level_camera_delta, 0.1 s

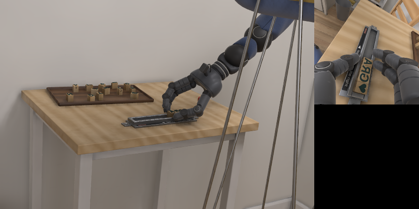R 90 437 1391, -70 62 -34, -63 -33 70, 29, tips 0 -27 177, 15 22 177, -15 26 178. Base. Camera 1273, 3 29 96, 100 -9 0

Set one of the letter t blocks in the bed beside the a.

R497485502501500499499t500501500i500502501m500498500
